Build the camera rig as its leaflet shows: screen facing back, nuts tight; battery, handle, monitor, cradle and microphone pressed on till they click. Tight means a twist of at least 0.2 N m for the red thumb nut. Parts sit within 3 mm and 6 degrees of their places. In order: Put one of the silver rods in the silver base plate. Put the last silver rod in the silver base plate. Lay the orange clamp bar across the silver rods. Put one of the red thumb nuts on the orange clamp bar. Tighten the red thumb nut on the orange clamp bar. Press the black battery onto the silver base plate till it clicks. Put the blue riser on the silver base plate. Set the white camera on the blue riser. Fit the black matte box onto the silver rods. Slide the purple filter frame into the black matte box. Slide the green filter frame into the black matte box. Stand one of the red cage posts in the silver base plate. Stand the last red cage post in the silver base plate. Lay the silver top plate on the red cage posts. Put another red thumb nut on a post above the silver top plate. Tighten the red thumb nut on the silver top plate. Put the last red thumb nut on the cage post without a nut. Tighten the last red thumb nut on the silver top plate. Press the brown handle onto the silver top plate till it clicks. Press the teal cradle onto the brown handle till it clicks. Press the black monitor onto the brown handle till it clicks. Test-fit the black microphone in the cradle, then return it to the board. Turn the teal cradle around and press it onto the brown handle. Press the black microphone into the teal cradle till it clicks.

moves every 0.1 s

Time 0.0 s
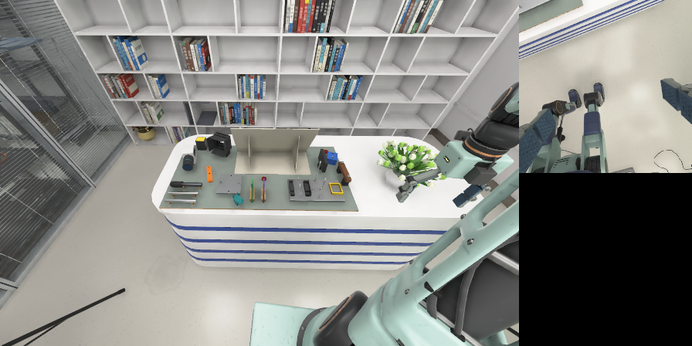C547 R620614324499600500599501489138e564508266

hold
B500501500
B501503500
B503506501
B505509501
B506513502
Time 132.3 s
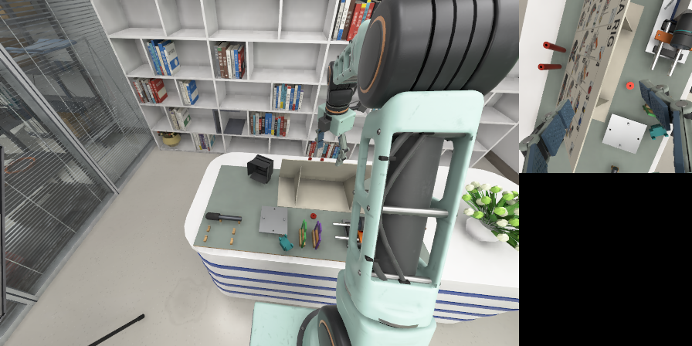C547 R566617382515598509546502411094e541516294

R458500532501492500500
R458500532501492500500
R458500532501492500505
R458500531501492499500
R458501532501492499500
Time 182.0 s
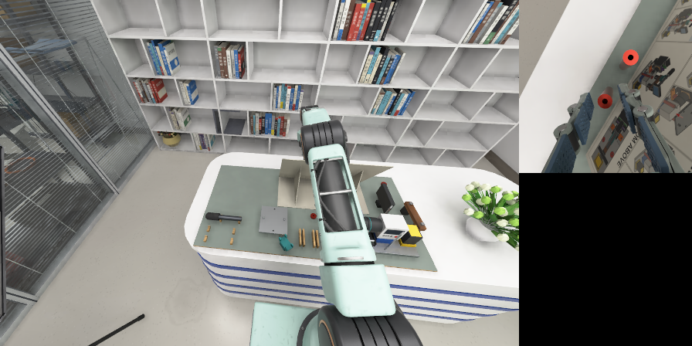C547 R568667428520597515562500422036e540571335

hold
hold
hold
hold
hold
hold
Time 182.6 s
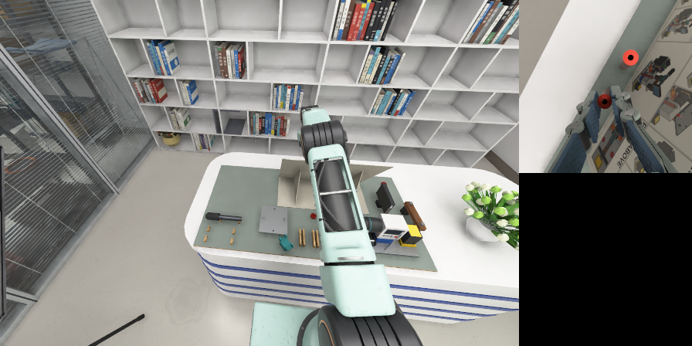C547 R568667428520597515562500422017e540572335

R500490500
R500479500
R500466498500499500500
R500459496500497500500
R499451494500495500500
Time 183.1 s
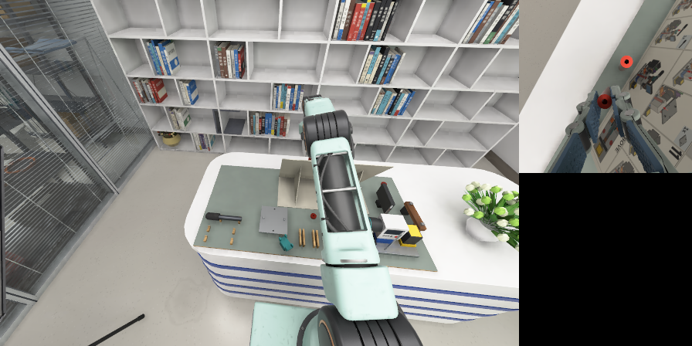C547 R568654427520597516564500423017e540563332

R499448492499494501500
R499447492499494501500
R500447492499494500500
R501447490499493500500
R503448488499493500500
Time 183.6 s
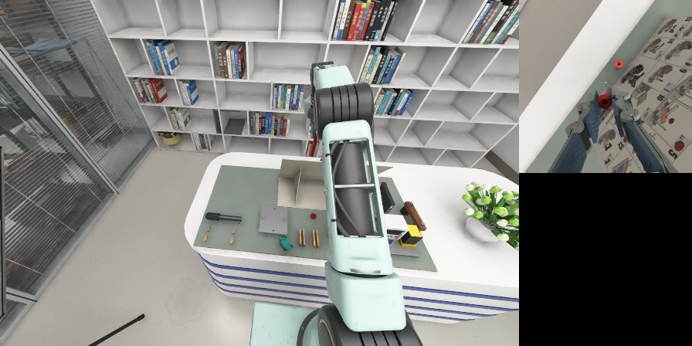C547 R568625422517597518573500432017e541546324

R508450484499493500500
R512452480499492501500
R517458474499492501500
R523464469499492500500
R528472465499492500500
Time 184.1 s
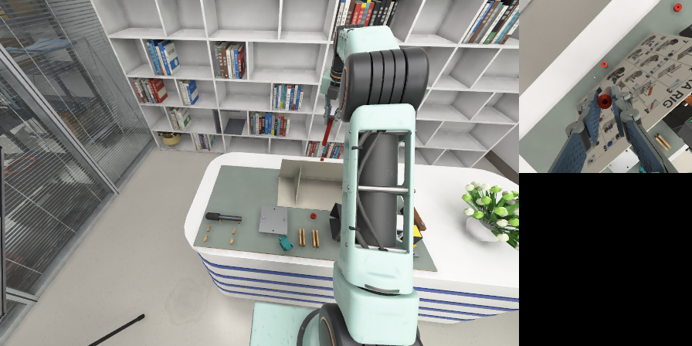C547 R575601410513597520582500443017e546530311

R532479463499492500500
R535488462499492500500
R536494461499493500500
R537497460500493500500
R536499461500494500500
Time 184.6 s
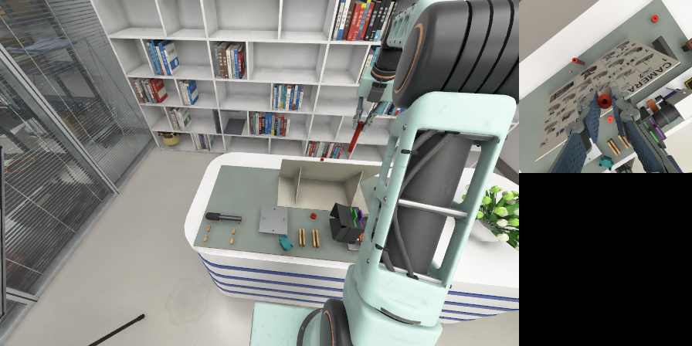C546 R594595389510597522590500456017e552517294

R537500459499494500500
R537500460499494500500
R537502461500493500500
R536506461500493500500
R536513461500493500500
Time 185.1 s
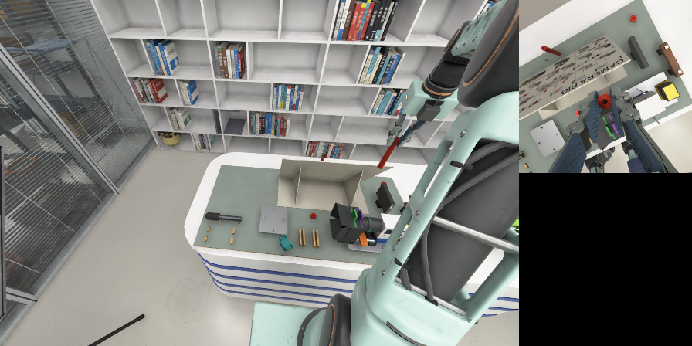C547 R614596367507597523595501468017e558512281

R533520464500492500500
R529530469499491500500
R524538474500491499500
R516543483500492499500
R510543489500493499500
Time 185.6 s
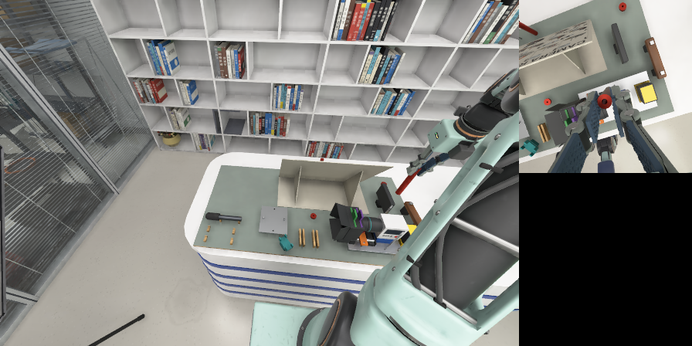C546 R628613352503597525599501483017e566513279

R505535495500495500500
R501523498500497500500
R500511499
hold
hold
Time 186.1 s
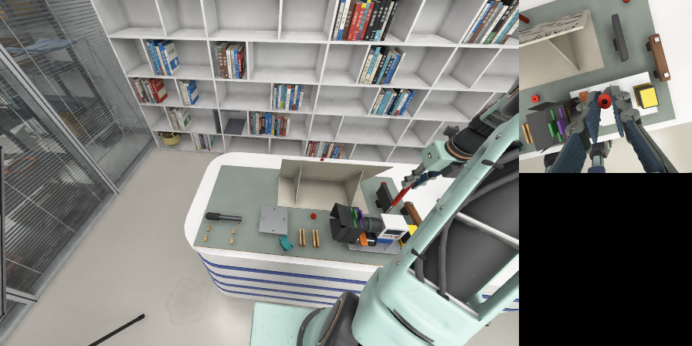C547 R630625350503597525599500489017e570515282

hold
R500501500
R500503500
R500505500501499500500
R500505500
R501505500500500500500
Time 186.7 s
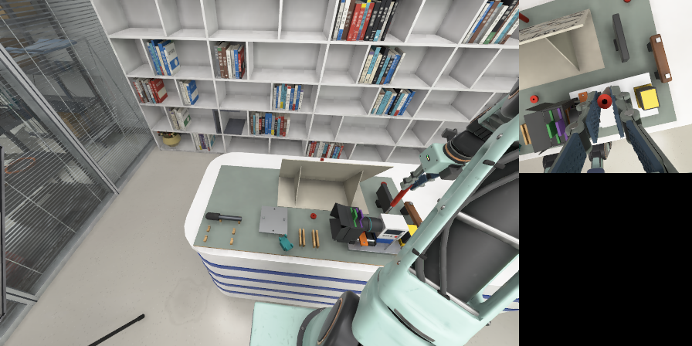C546 R630627350502597526599500489017e571516282

R500505500
R500505500
R500505500
R500506500
R500506500
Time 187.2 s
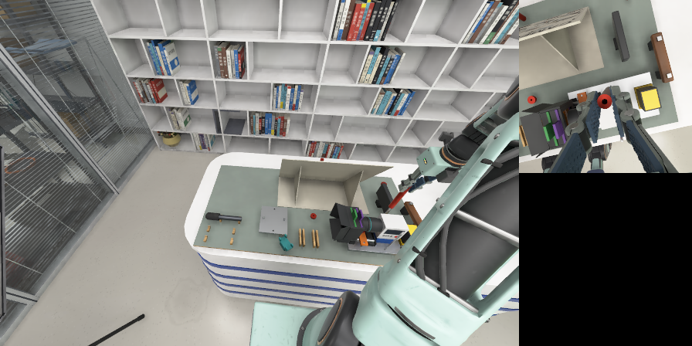C547 R630630350502597525599500489017e572516283

R500505499
R500505499
R500506500
R500506500
R500505500
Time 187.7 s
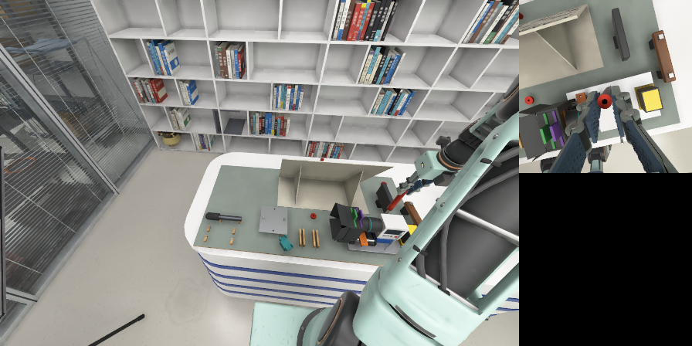C547 R630633350502597525599500489017e573517284

R500505500
R500505500
R500504500
R500502500
hold
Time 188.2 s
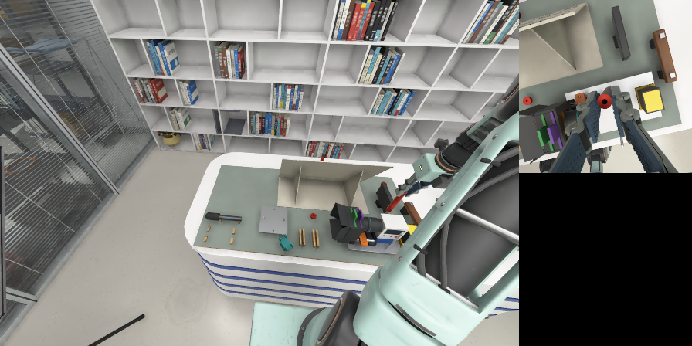C547 R630635350502597525599500489017e574518285

hold
R500507500
R500514500
R500519500
R500521500
